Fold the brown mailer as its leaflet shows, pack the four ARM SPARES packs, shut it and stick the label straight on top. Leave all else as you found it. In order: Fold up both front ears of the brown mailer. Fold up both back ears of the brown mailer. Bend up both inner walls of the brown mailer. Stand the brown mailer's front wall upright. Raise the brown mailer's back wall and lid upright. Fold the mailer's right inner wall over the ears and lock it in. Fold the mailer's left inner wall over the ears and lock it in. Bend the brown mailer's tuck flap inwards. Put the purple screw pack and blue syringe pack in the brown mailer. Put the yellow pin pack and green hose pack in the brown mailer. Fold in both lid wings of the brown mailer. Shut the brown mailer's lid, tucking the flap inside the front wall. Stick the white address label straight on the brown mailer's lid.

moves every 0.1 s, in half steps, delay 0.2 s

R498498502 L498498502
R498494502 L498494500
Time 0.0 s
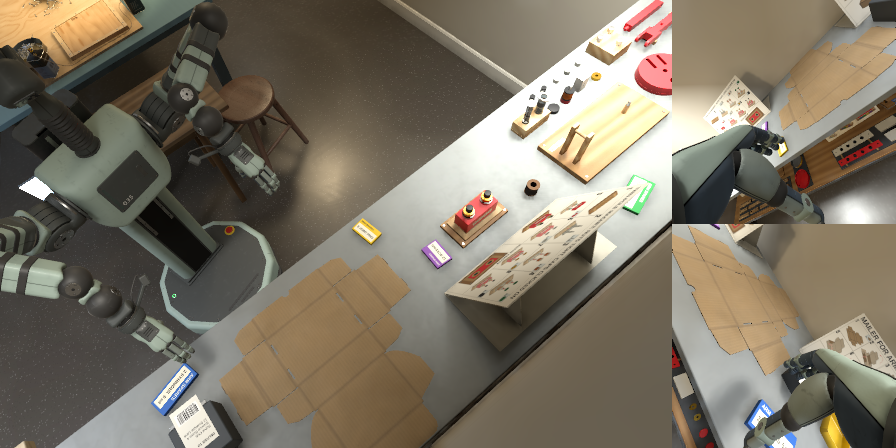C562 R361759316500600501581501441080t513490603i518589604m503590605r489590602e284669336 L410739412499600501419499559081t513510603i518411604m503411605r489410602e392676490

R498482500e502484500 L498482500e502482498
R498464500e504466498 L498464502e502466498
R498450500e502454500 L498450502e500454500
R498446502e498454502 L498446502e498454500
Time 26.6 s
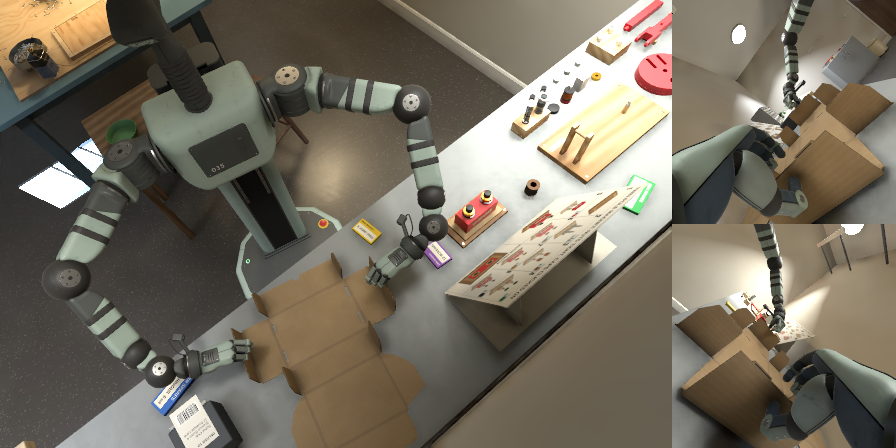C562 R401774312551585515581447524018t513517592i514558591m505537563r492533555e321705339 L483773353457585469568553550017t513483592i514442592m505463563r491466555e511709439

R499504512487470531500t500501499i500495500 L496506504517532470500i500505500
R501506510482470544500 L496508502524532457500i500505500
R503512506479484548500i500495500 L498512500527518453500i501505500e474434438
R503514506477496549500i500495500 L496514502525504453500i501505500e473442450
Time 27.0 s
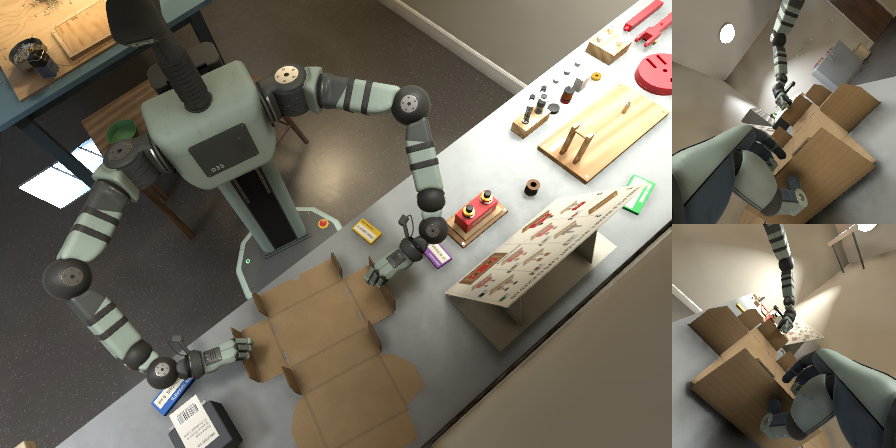C562 R401775313541590516583456534015t513518591i514555591m505537563r492533555e325701338 L483774354462590477578544545015t513481591i514445592m505463563r491466555e510705434

R503510506477500547500i500495500 L494510503521500454500i501505500e471448455
R500506504483500534500i501495500 L496506502516500464500i500505500
R500502502492500517500i501495500 Li500505500
R500500502i501495500 L498500500t501500500i501505499
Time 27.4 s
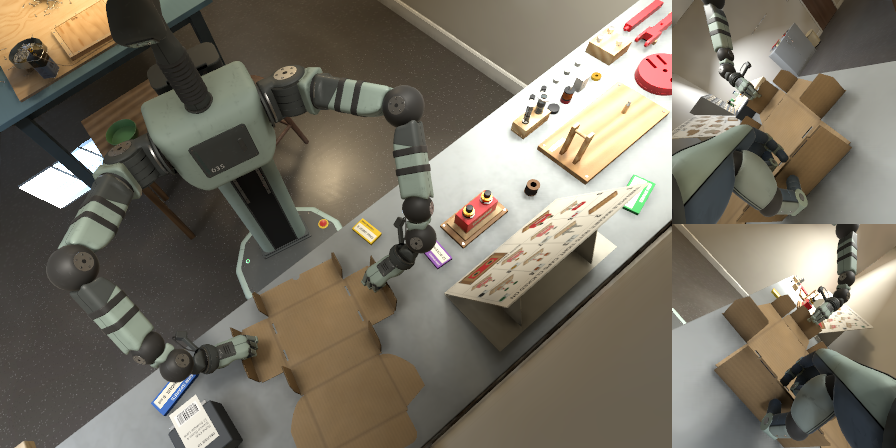C562 R400778313508600504589492544012t513519591i515550592m505537563r492533555e340685338 L484777355492600496589509544012t513481590i516451592m505463563r491466555e505692423

Ri500495500 L496498500t501497499i501502498m500500499
Rt501505499i500497498m500500499 Lt501491498i501506496m500500497r500500498
Rt501512496i501493494m500500497r500500498 Lt501485495i502510493
Rt502517493i503489490 Lt502484494i503511492m500500497r500500497
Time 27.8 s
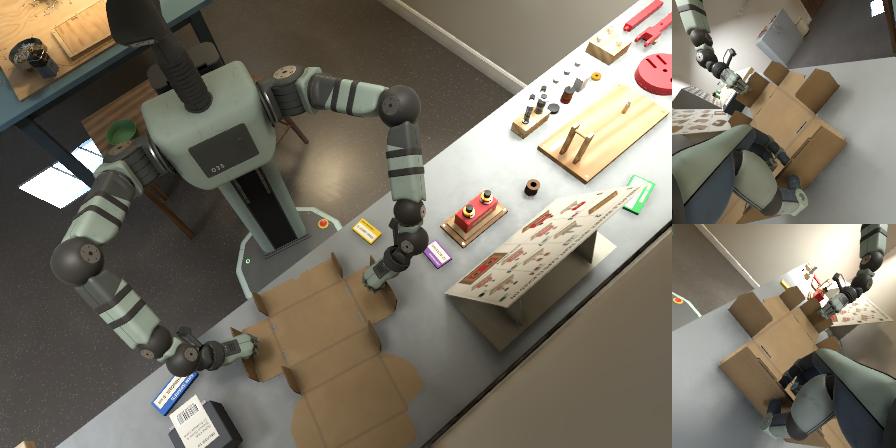C562 R400779313500600500590500544009t514519591i516544592m505537563r492533555e343682339 L484778355500600500590500544009t514481590i516456591m505463563r491466555e503690421

Rt502515493m500500497r500500497 Lm500500497
Rt502517492i502490495m500500497r500500498 Lt502482491i502511493r500500498
Rt502518491i502489494r500500498 Li503513492m500500497r500500498
Rm500500497r500500498 Lr500500498
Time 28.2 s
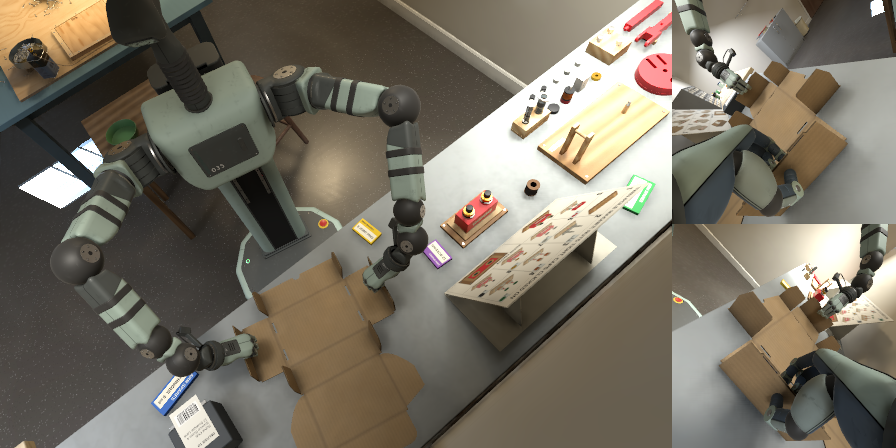C562 R400779313500600500590500544000t515525590i517538587m505537560r492534553e343682339 L484778355500600500590500544000t514474590i517461588m505463559r491466552e503689421

Rt502519489i503488492r500500498 Lt503482489i503512490m500500497r500499498
Ri503489491m500500497r500500498 Lr500499498
R500496502498500504500t502519488r500500498 L498496500502500496500
R500492502495500509500 L498492500503500490500m500500498r500499498
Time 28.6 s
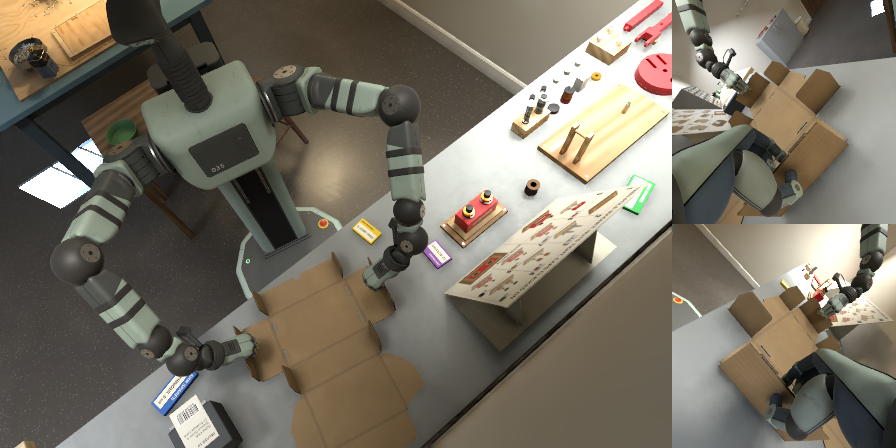C562 R400779313500600500590500544000t515525592i517537589m506537556r492534550e343682339 L484778355500600500590500544000t514474591i517462589m506463556r491466550e503689421

R507486505493500513500m500501498r500501498 L492486499505500487500
R513484511493500513500 L483484496507500487500
R517478512493500511500 L479478492507500487500
R522472514495500511500 L475472490505500489500
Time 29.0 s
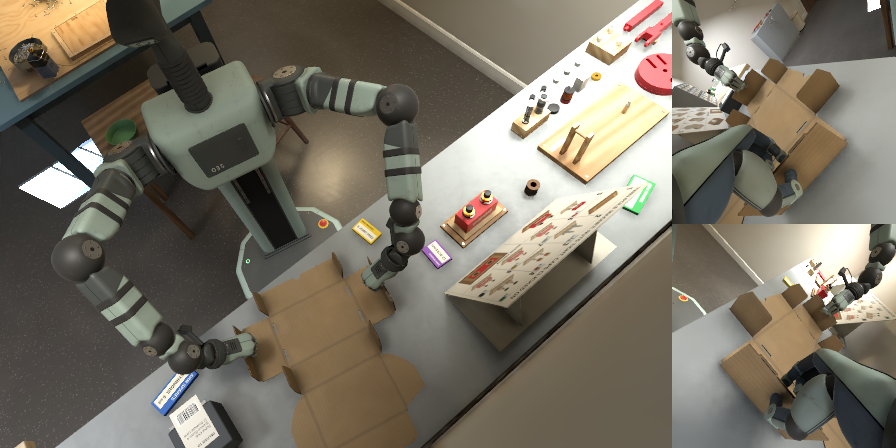C562 R400777313495600498590506544000t515526592i517537589m506537554r492534548e346679340 L483776354505600502590494544000t514474591i517462589m506463554r491464548e502687420

R526464515495500509500i503488490r500501499 L469464489503500492500
R532458519495500509500e522474516 L465458488503500492500
R538456522497500508500e526476515 L458456484503500492500
R545458526497500508500 L452458479503500492500i504513488m500499499
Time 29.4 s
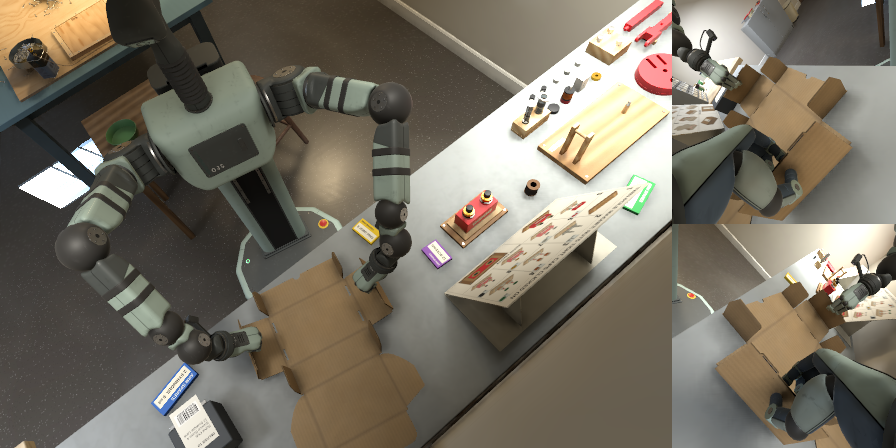C562 R405772315487599494589515544000t515526592i517538589m506538553r492535547e351673343 L479771352513599506589485544000t514474591i517462590m506463553r491464547e498681417

R553466529497500506500 L443466476505502491500
R557476530495500507500 L439476474505502493500
R543486524497500506500 L454486481504500496500
Rt501518488i503487488 L477494492
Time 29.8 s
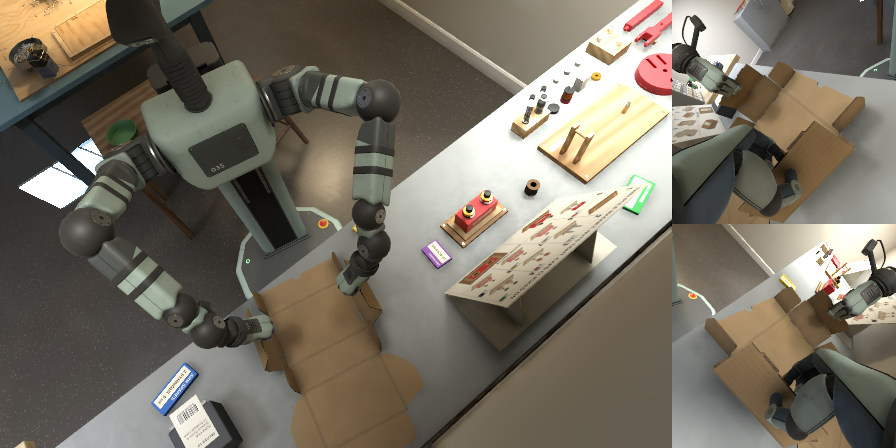C562 R413764320481598491588521543000t515526592i517538590m506538553r492536546e358667347 L471763348520598509588478543000t514474591i517462590m506462552r491464547e492675412

L494498499
hold
hold
hold
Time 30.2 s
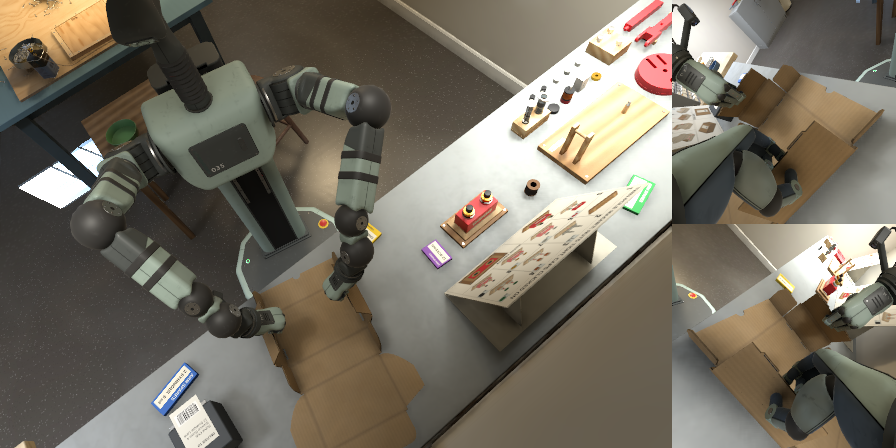C562 R419762322478597489587525542000t515526592i517538590m506538553r492536546e362666349 L465762346522597511587475543000t514474591i517461590m506462552r491464547e487674408

R479500492503498494500t501516491i503489490 L521500512497500506500t502485491i503512489
R456502480507498487500t500507496i501495496 L545502524493500511500t501493497i501506496
R441506474508500483500t500499500i500500501 L559506530492500517500t500501500i500500501
R439506472510500479500i500501501 L560506532492502521500i500499501
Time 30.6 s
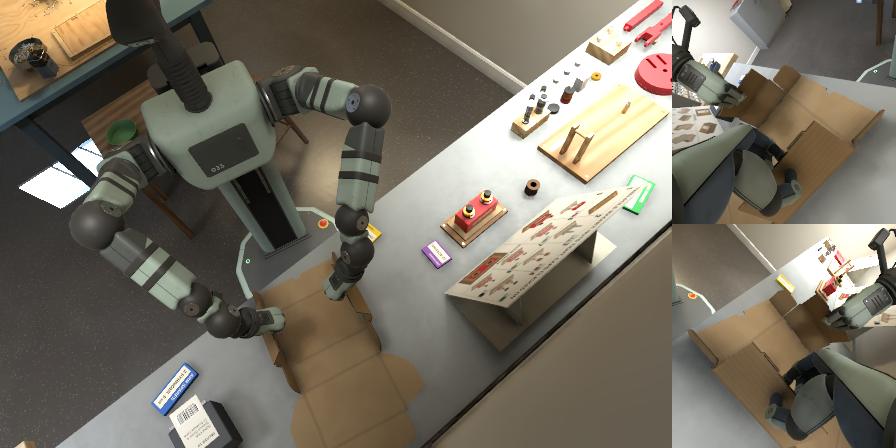C562 R418762322479597490587523543000t515526592i517538590m506538553r492536546e361666348 L466761346521597510587477543000t514474591i517462590m506462552r491464547e489674409

R441498474510500479500t500499500 L557498530490500519500t500501500
R450484479508500481500t500499499i500501500 L547484525490500517500t500501500i500498500e535518545
R469466489507500487500t500497499i499502500 L528466517493500513500t500503499i499498500e521510532
R494458501505500491500t500495499i499507501m500499502r500499502 L505456514495500509500t500505499i499493501m500501502r500501502
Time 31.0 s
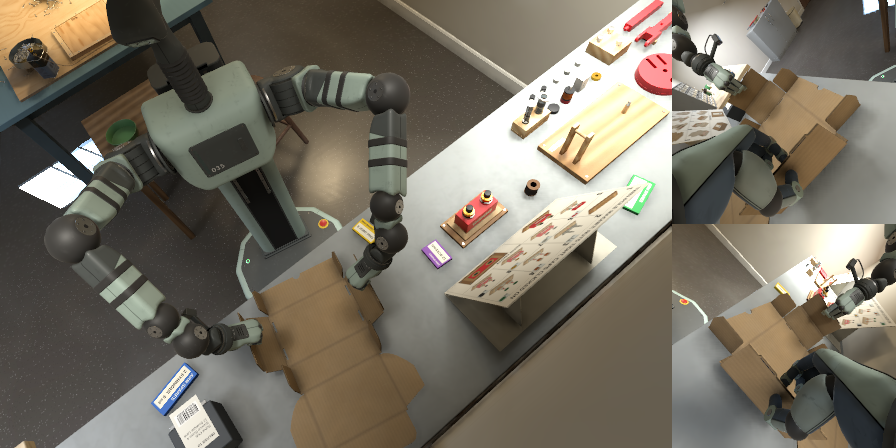C562 R406763316493600496589508544001t515524592i517539590m506538553r492536546e347670344 L478763352508600504589491544001t514475592i517461591m506462552r491464547e498677420

R536468518502504496500t499495499i498514501m500499505r500499504 L467466528492500497500t500506500i498487501m500501505r500501504
R570486537500508498500t499494500i498516501m500499504r500499505 L431484549488502483500t500507501i498485501m500501504r500501504
R590496551500510500500t499493500i498515500m500499506r500499505 L412498565485502475500t499508500i498486500m500501506r500501505
R592502553500512500500t499491500i499512500m500500505r500499505 L411506569483502472500t498509500i499488500m500500505r500501504
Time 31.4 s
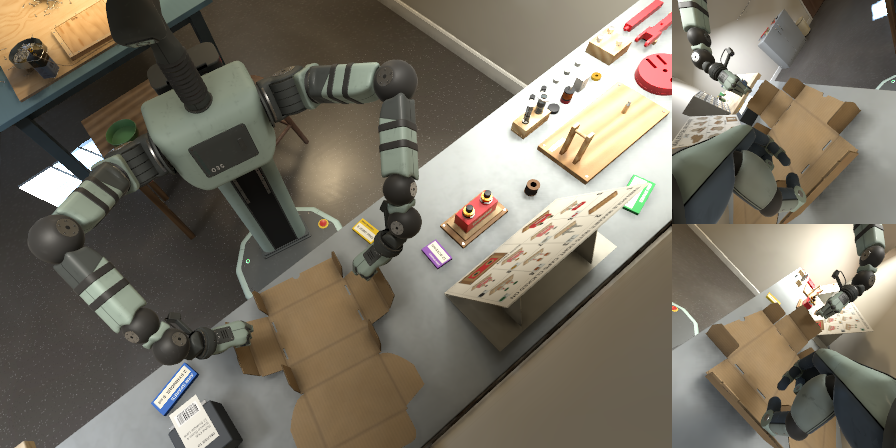C562 R405757316500600500590500543009t514520591i516546591m506537555r492535548e341668345 L479756355503600498590499544009t514480591i516453592m506463554r491465549e502676428

R589516549500512500500t499490503i499511500 L412518567481504468500t499510503i499489500m500500505
R585534544500512498500t499494502e558528492 L418524563483504468500t500506502r500500502e484480484
R578550538500514498500i499504500m500500501e559540490 L448518539488504479500t500502500
R570554535500514498500t500501499 L479506514t500499498
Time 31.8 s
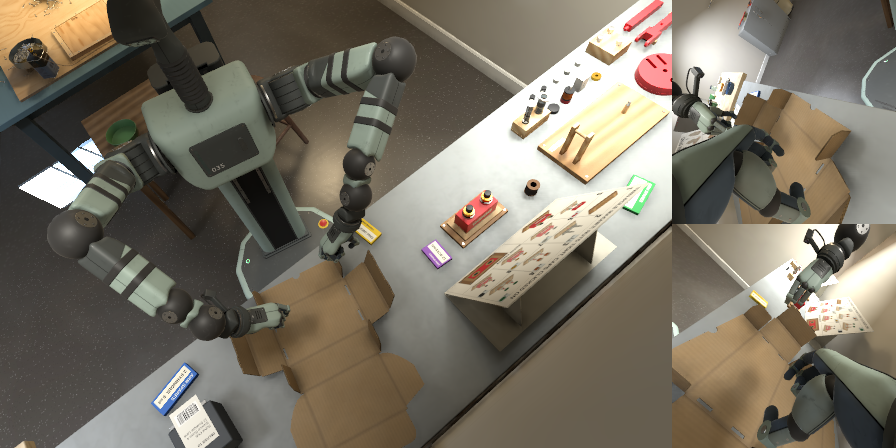C562 R424758326499600500593501536027t513510592i514563591m506536561r492534554e352668345 L461757368522596486589486543028t512491592i514437592m506463561r491466554e501670435

R545536524t500502498 L498500502500500498500t499498498
R517512510t500503498 Lt500497498
Rt500503499
R494498503500500500500t500502499 L494498503t501498499
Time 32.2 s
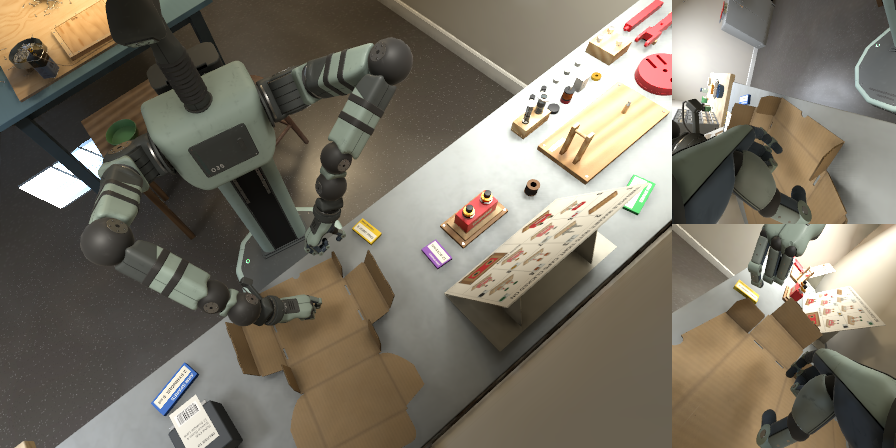C562 R438767332500600500596500528031t513508592i513567591m506536562r492534555e363675344 L455759373531593481588479543031t512492592i513433592m506463562r491466555e500668433

hold
hold
R498498502
R498498502 L500500500
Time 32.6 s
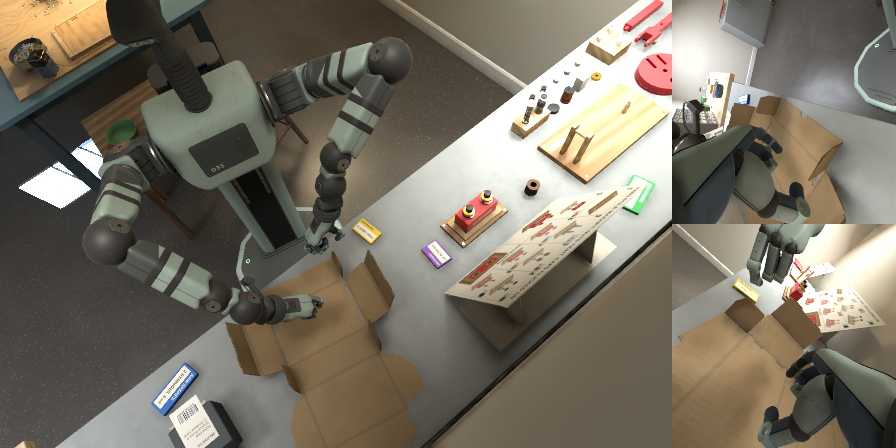C562 R439767333500600500596500528028t513511591i513567591m506536562r492534555e363675344 L455759373532593481588479543028t513489590i513433592m506463562r491466555e500668433

hold
hold
hold
Lt500501501i500499501
Lt501504506i500494507m499499509r500501504
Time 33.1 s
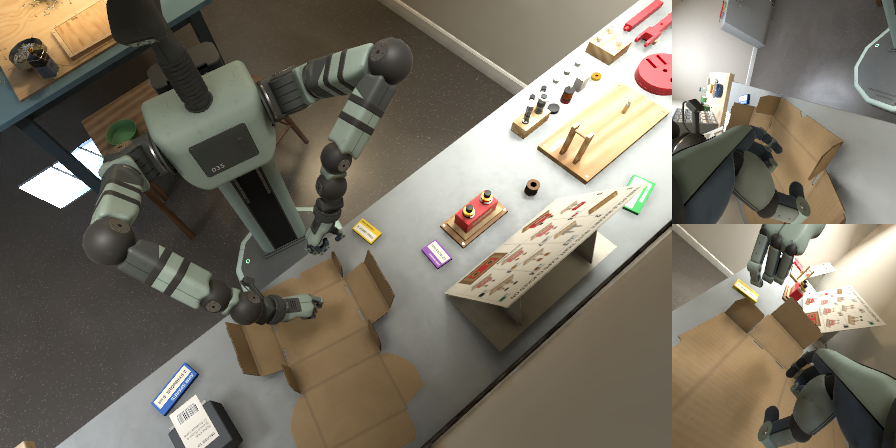C562 R439767333500600500596500528028t513511590i513567591m506536562r492534555e363675344 L455759373532593481588479543028t513489590i513433592m506463562r491466555e500668433

Lt502510512i501486512m498492527r500499521
Lt499517512i503483511m498468540r498477542
Lt500517506i504488505m499450531r498454541
Lt499511501m500462516r498447523
Lt499505499i502498499m500478501r500468505
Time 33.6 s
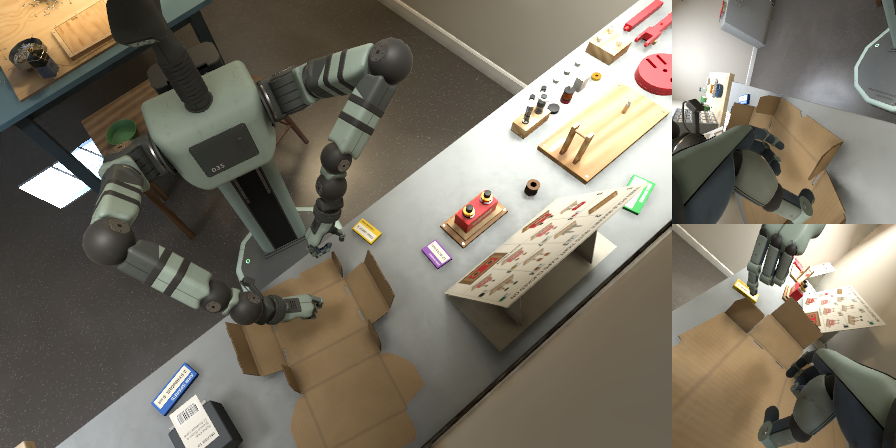C562 R439767333500600500596500528028t513511590i513567591m506536562r492534555e363675344 L455759373532593481588479543051t514499603i514417604m504455591r491465580e500668433

Lm500490499r500485498
Lr500493499
R498512502 L498506502498500500500t500496501i500501500m500504500r500502499
R498538502 L498520502494502499500t500493501i500505500m500510500r500508500
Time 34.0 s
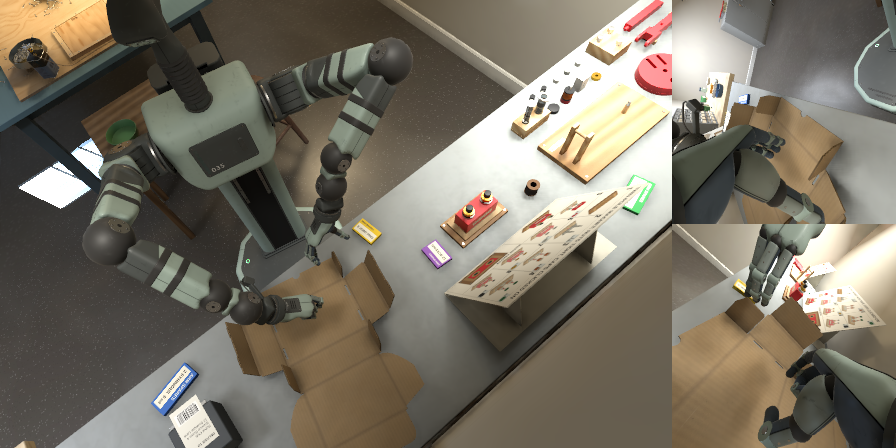C562 R439767333500600500596500528028t513511590i513567591m506536562r492534555e363675344 L455759373532593481588479543081t513510603i517414605m503414605r489415603e500668433

R498558500 L498530502492502497500t500490501i500507500m500512500r500511500
R500564500 L498534502491502495500t500489500i500506499m500511500r500510500
R498550500 L498526502493502495500t500489500m500511500r500511500
R496526502 L498514502t500489500i500504499m500511500r500511500
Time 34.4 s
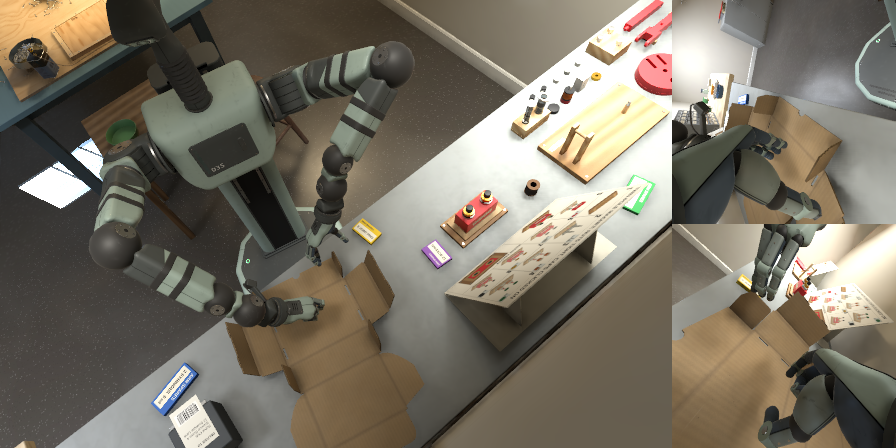C562 R439774333500600500596500528028t513511590i513567591m506536562r492534555e365680343 L455763373532592478588480543070t513504604i517421607m503421605r489420602e501671432

Lt500489500i500507499m500511500r500511500
Lt500489500i500510500m500505500r500505500
Lt500496500i500510500m500504500r500505500
L498498502t500497500i500505500
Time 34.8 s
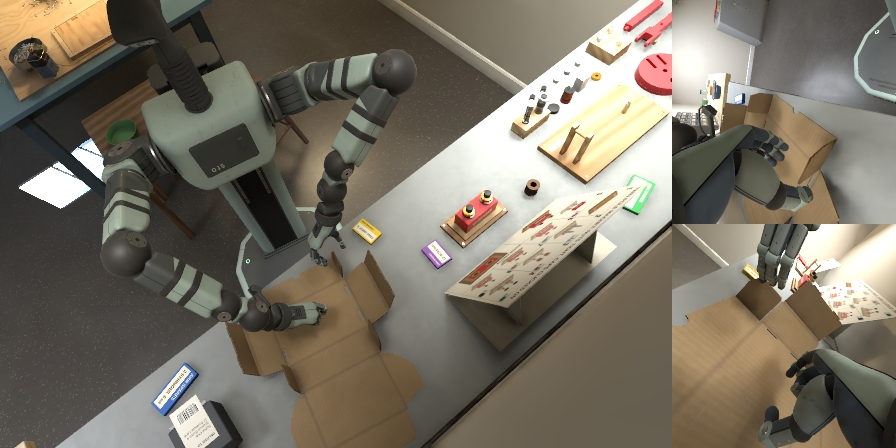C562 R439781333500600500596500528028t513511590i513567591m506536562r492534555e367684342 L455767373534591475588479543046t513490605i517428605m503435605r489433602e501673430

Lt500501500i501500500m500501500
R498498500 Lt500492498i500504499m500503499
R498498500 Lt500499500i500502500m500501500
Lt500497500i500502500m500501500
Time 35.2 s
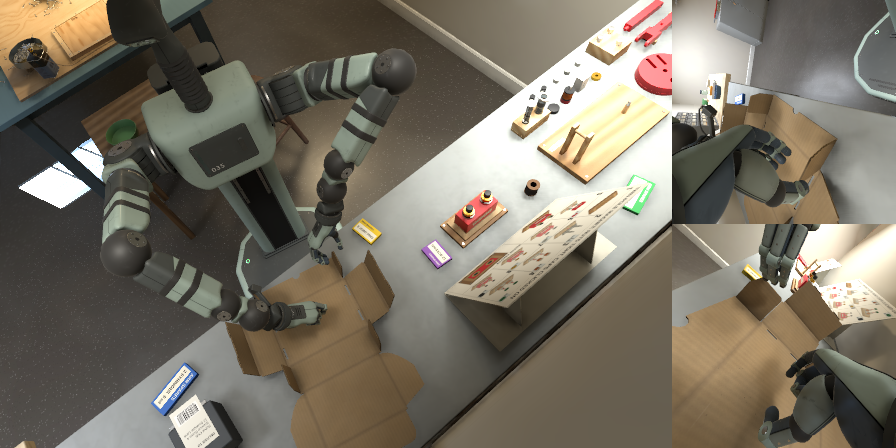C562 R439781333500600500596500528028t513511590i513567591m506536562r492534555e367684342 L455767373534591475588479543035t513485605i517436605m503438605r489438602e501673430

Lt500502501m500499501
Lm500499500
hold
Rt501499503i500503504m499500504r500500501
Rt503493510i501510511m499501518r500498512
Rt500486513i502517512m498524537r498509533
Rt499482509i503515508m498546537r497540545
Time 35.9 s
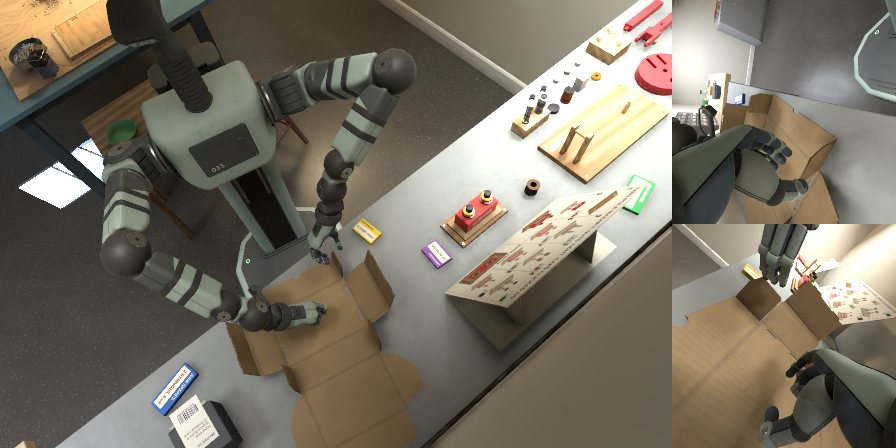C562 R439781333500600500596500528029t513511591i513568593m505536563r492534555e367684342 L455767373534591475588479543032t513483605i518439605m503439605r489438602e501673430

Rt499486503i504510502m499545522r496554533
Rt499493500m500529507r499541513
Rt499497500m500515500r501522500
Rr501510498
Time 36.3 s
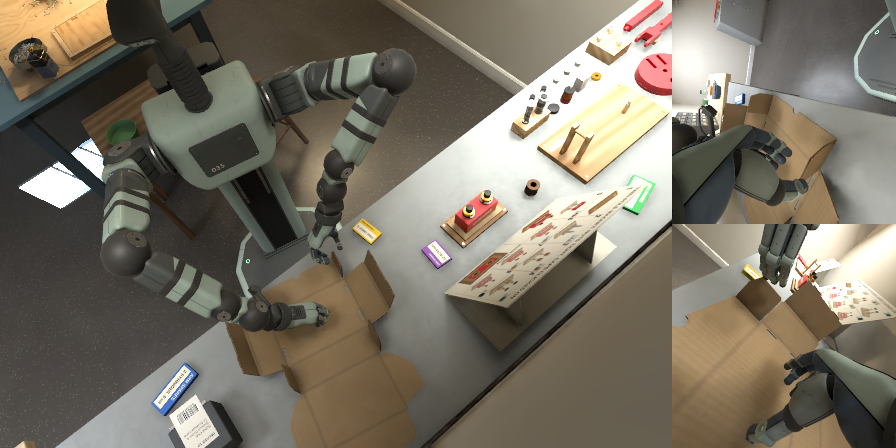C562 R439781333500600500596500528076t513493604i516588605m503575605r489566603e367684342 L455767373534591475588479543032t513483605i518439605m503439605r489438602e501673430

R498502500m500504499 L498502502t500498500i500501500m500501500r500502500
R496514502 L496516504t500494500i500505500m500505500r500505500
R496528504500502500500 L497530508r500505500
R498532504 L499536506t500495500i500505500m500505500r500506500
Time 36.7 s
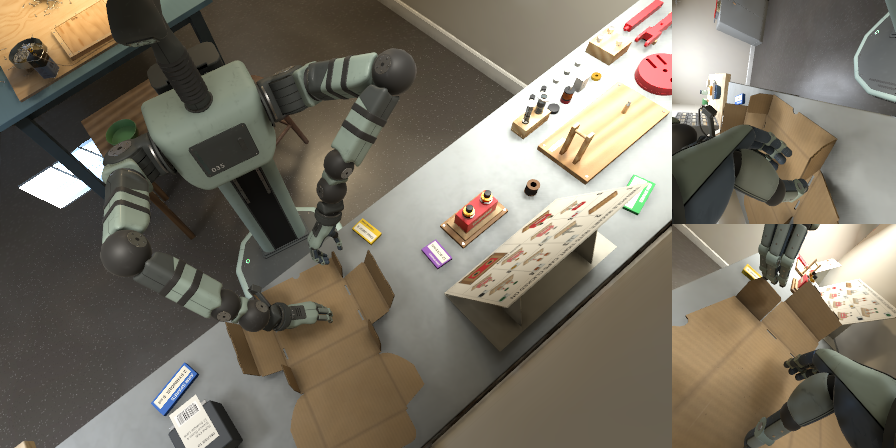C562 R439781332500600500596500528080t512490603i517589604m503589605r489589602e367684342 L455767373534591475588479543031t513483605i518439605m503439605r489439602e501673430

R498528504 L498534502t500495500i500505500m500505500r500506500
R498522504 L498526500t500496500i500505500m500505500r500506500
R496518502 L498518502500502500500t500495500i500505500m500505500r500506500
R496518500 L498510502t500495500i500505500m500505500r500506500
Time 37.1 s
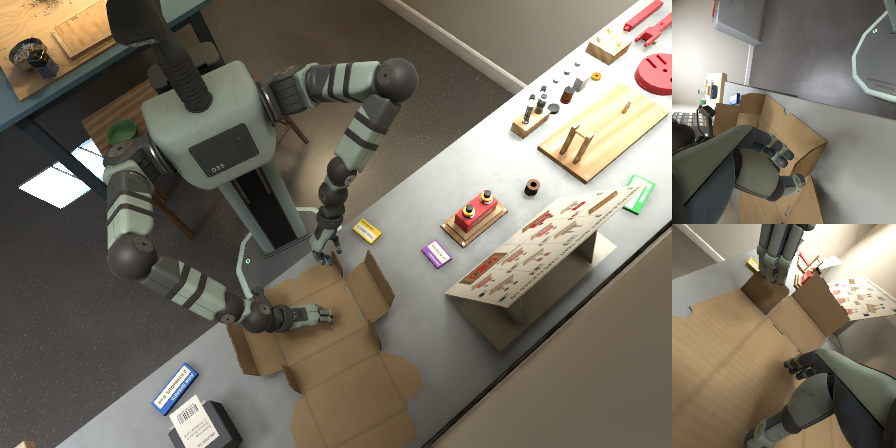C562 R438787333500600500596500527080t512490603i517589604m503590605r489590602e368689341 L455774374534591475588479543019t513476605i518445605m503445605r489446602e502678427

R494522501 Lt500495500i500505500m500505500r500506500
R496522500 L500504500t500495500i500505500m500505500r500506500
Lt500495500i500505500m500505500r500505500
Rm500501502 L502506498t500494500i500506500m500505500
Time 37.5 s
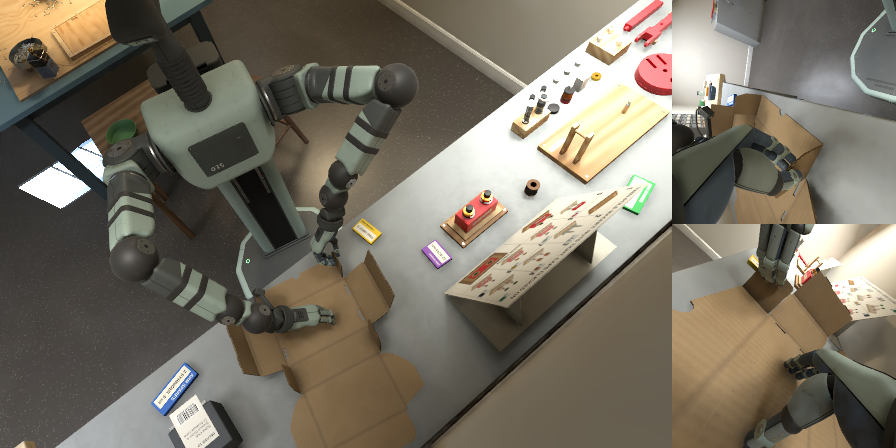C562 R439789333502600500596498527080t512490603i517589604m503590604r489590602e368691341 L455776374534591475588479542007t513470605i518451605m503451605r489453603e503680426

R494520503m499501502 Lt500494498i500503499m500501499r500503499
L500506500t501484493i499508496m500502498
Rt500501500m499502502 L502506500t503476488i499513493m500504497r501504498
L504502498502500502500t503475487i499514492m500505497
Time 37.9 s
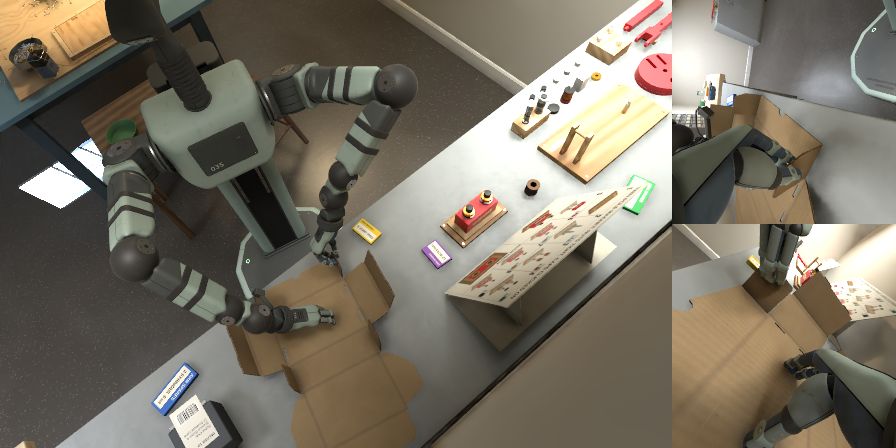C562 R439789333503600500596497527080t513489603i517589604m504589604r489590602e368691341 L455777374534591474588479542001t513468606i518454607m503456605r489458603e503680426

Rm499502502 L506498495504498502500t503475488i499515493m501506498
L507494489506498503500
L508490483508498503500
Rm498502501 L512486477511496505500
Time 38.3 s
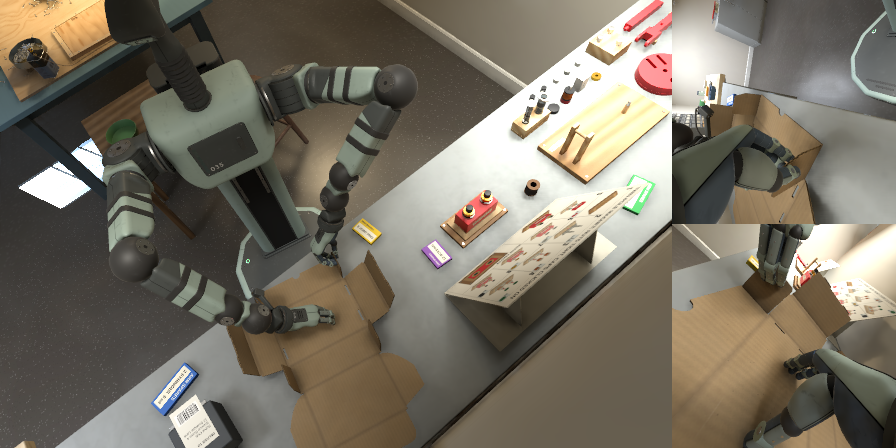C562 R439789333503600500596497527080t513489603i517589604m504589605r489590602e368691341 L455777374533591476588479542000t513466604i517455605m503456604r489458602e503680425

Rt500501500 L515484470511496507500
Rt500501500m499502501 L518484462515496509500
Rt500502500 L520486456519494508500
L519490452521494510500
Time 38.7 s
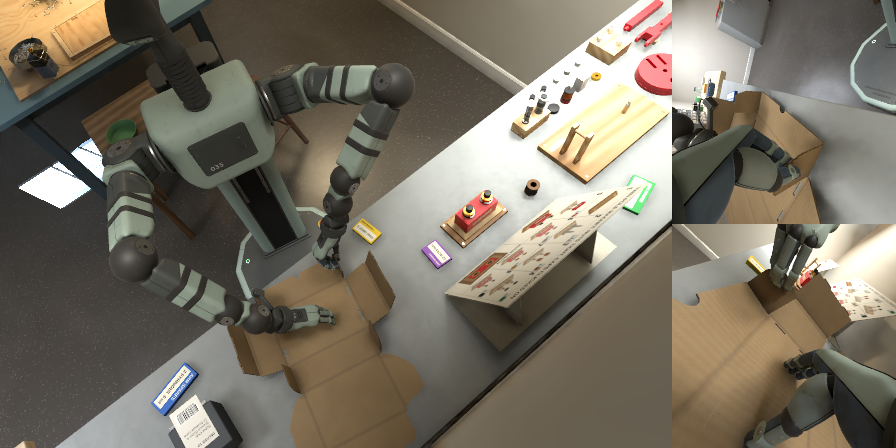C562 R439789333503600500596497527080t513490603i517589604m502590605r489590602e368691341 L457775370530594483588479542000t513466604i515456605m504456605r489457603e501678424

Rt500502500 L521496450523492512500i502512494r501506497
Rt501503501m502500501 L523506449523492512500
Rm503500501 L523514449523492512500
Rm503499501 L520524456523494512500t500474487i497508496m499505497
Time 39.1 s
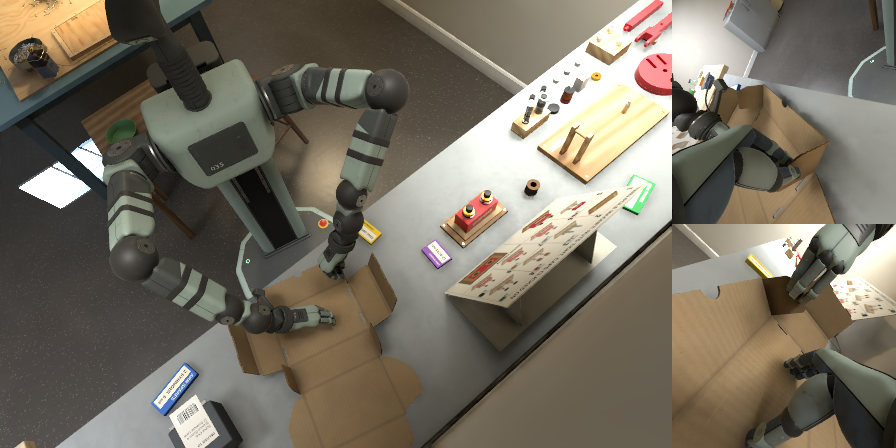C562 R439789333503600499596497527080t512492603i517589604m501591605r489590602e368691341 L460773363523597499589479542000t514467605i517457605m504456605r489456603e497677418

Rm504499501 L518530462523494510500
Rt501502500 L517534472521494508500
Rm504498501 L512534481517494508500
L507526491
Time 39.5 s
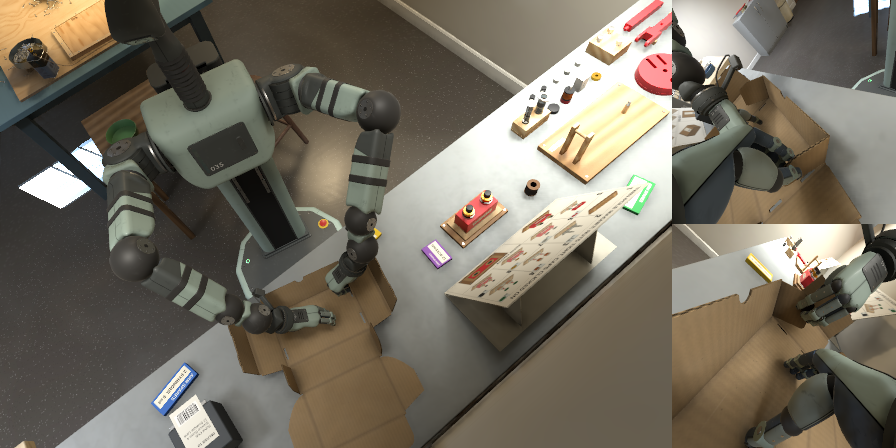C562 R439789332503600499596498526080t513492603i517589604m502592605r489590602e368691341 L464775354515598516588480542000t514468605i520459604m503456605r489457603e492682409

Rt500503501m504497501 L502516500504500502500
L501510506m501506497r502507497
Rm504496501
Rt499503501
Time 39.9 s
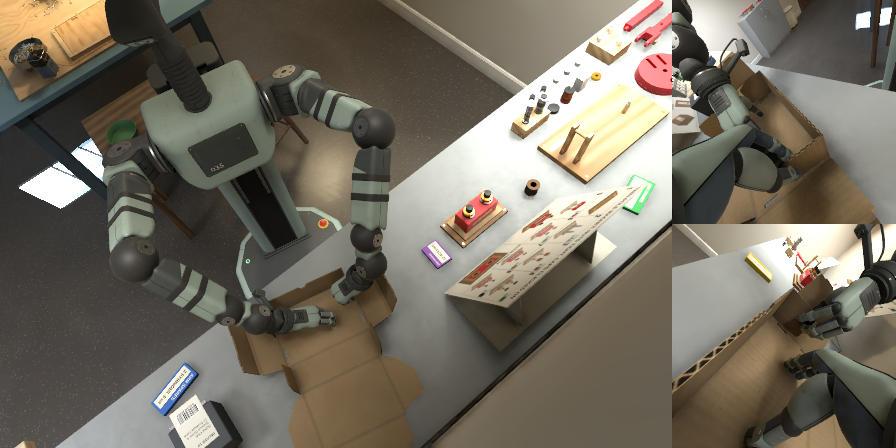C562 R439789332502600499596498526080t514491603i517589604m503592605r489590602e368691341 L465778351511597524588480542000t512467604i519458604m503456605r489457603e490686404

Rm504496501
Rt499503500
Rm504495502
hold
Rt498503500
Rm504494502 Lt504474488r502508496
hold
Rm504493502 L500512504504500500500
L502518500508500503500
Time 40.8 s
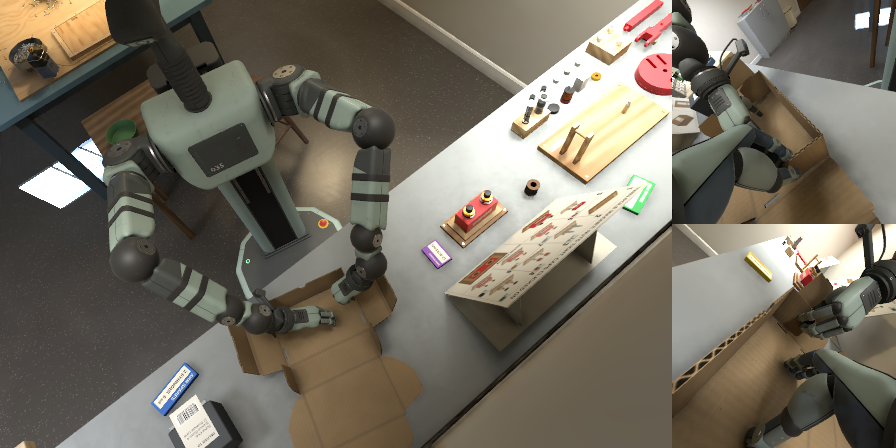C562 R439789332502600499597498526080t514491602i517589604m503592604r489590602e368691341 L466778351511597524588480542000t512467604i519458604m504456605r489457603e490686404

R495502509501508512500m504492503 L502520498508500503500
R501464510499528528500t498503501 L500516502506500501500
R506436516498546542500t499499501m504491502e542424540
R506430521498556544500t500496501m500498500
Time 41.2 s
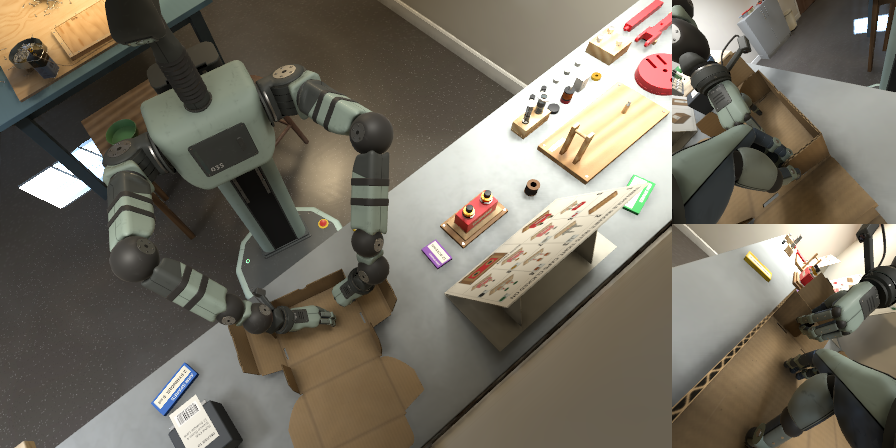C562 R439788333500600500597500524080t513493603i517589604m504592605r489590602e369690341 L466779350509596527589479541000t513467605i519458604m504456605r489457603e488688402

R497446526502558542500m499504499
R494458525506558540500t501498500m498505499
R491472527508560535500m497504499
R484490538509564529500
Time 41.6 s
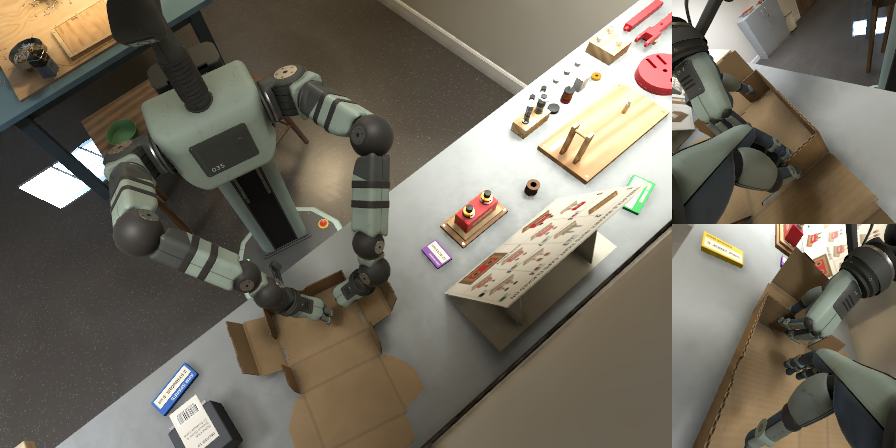C562 R439777336472596505595529488080t512490603i518589604m506586607r489590602e377676350 L466780350509595528589479541000t513467605i519458604m504456605r490458602e488688402

R482508540508558521500
R485528530505542512500 L496506504500500500500
R491540515503522506500
R496540504500508502500
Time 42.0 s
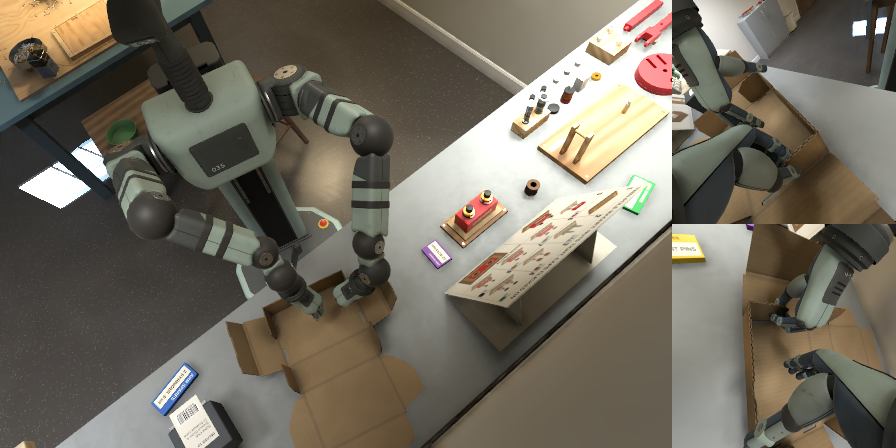C562 R436773344459587527574549453080t512490603i518589604m503590606r489590602e384673356 L466780350509595529589479541000t513467605i519458604m504456605r490458602e488688402

R500532498500502500500 Lt504473487m500506497
R500526496
R500520498
R496512500
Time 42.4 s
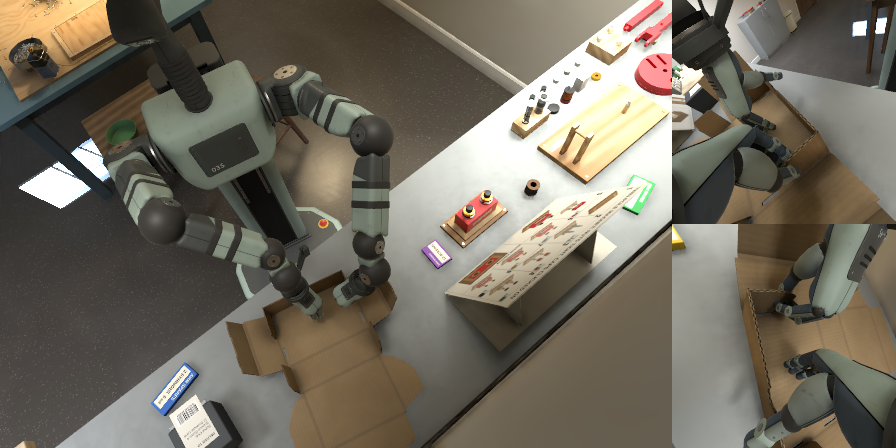C562 R435781346459586532567552447080t512490603i518589604m503590606r489590602e386679355 L466780350509595529589479541000t513467605i519458604m503456605r490458602e488688402

Rm500504500
Rt500503501
Rt500504502m500506500
R494512503 Lt502484494i498505498m501504498r501504498
R494518503t500506502m500507499 L496504504t500499500i500501500m500501500r500501500
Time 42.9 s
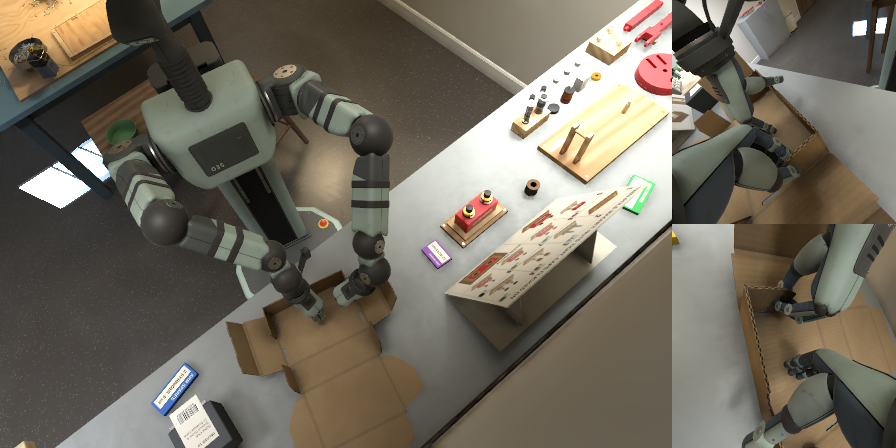C562 R436782345461587531568550446080t513487602i518589604m504586605r489590602e387680355 L466780350509595528589479541000t513467605i519458604m503456605r490458602e488689402

R494520503t499508503m500508499 Lt500501500i500499500m500499500r500499500
R494520503t499510503m500509499 L496502504i501499500
Rt499509503m500510499 L498496502t501499499m500498500r500499500
Rt499509503i500501500m500511499 L500484498t501500499i500498500m500498500r500499500
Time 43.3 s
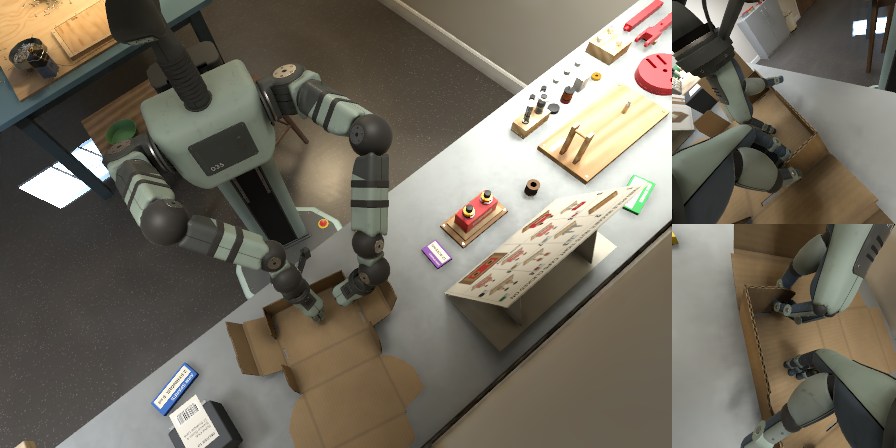C562 R436783345461587530568549446080t513486602i517588604m504585605r489590602e387680354 L466780351509595528589479541002t513470605i519457604m503455605r490457603e488689402

Rt499509503m500512499 L503462490498500498500t501503499i501496500m500495500r500495500
Ri501502499m500513498 L513430471491502495500t500507499i500491500m500492500r500490499e495464509
Rt499510503m500514498 L527422445479506488500t499510500i499488501m500489500r500488500e488462505
Rm500515498 L542444419462512478500t499510500i499487501m500488500r500487500
